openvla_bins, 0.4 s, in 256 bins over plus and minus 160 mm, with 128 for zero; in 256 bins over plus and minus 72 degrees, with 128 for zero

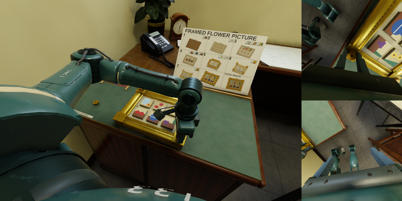R 355 111 211, 0 73 68, 80 41 -44, 110. L 106 129 530, 0 73 68, 6 -68 73, 28. Base. Head 37 43. Camera 1272, 0 -73 -68

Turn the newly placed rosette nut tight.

128 128 128 128 128 128 255 128 129 128 128 88 91 96 128 128 128 128 128
